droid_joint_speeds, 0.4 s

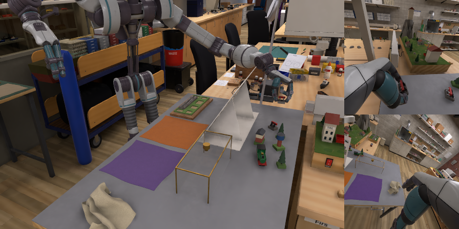R joints -3 143 -32 105 10 18 124, 545 -630 1254, 0 0 -100, 100 0 0, 119, tips 21 -14 152, 30 130 154, 6 130 155. L joints 37 48 -29 82 43 -43 64, 812 437 930, 33 -47 -82, -82 -57 0, 19, tips 21 -31 153, 23 -85 155, 9 -55 80. Torso joints 568. Base. Camera 1547 -832 1506, -73 52 -44, 59 80 -3

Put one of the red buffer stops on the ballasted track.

[-0.01, 0.00, 0.00, 0.00, 0.00, 0.00, 0.00, 0.00, 0.000, 0.000, 0.000, 0.000, 0.000, 0.000, 0.000, 0.000, 0.000, -0.39, 0.30, 0.13, 0.56, -0.08, -0.02, 0.32, 0.97, 0.000, 0.000, 0.000, 0.000, 0.000, 0.000, 0.000, 0.000, 0.000, 0.001, 0.000, 0.000, 0.000]
